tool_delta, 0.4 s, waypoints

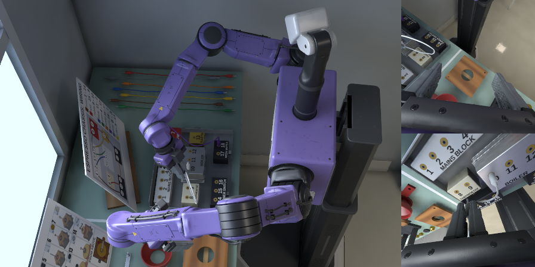R -110 1490 855, 36 90 -23, 56 0 83, 10. L -105 1376 606, 64 71 30, 42 0 -91, 94. Base. Camera 1624, -3 83 56, 100 3 0

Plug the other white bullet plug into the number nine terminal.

R516502542501497500490 L501500500 B500500500
